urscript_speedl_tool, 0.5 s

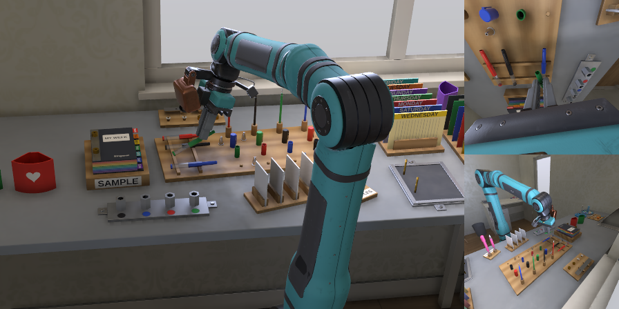R -41 940 1629, -29 95 -14, 43 -1 -90, 8. Camera 1047, 2 52 85, 100 -3 0

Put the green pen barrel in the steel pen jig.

speedl(in_tool([-0.058, 0.077, -0.039, -0.05, 0.61, -0.38]), a=5)
rq_move(254)
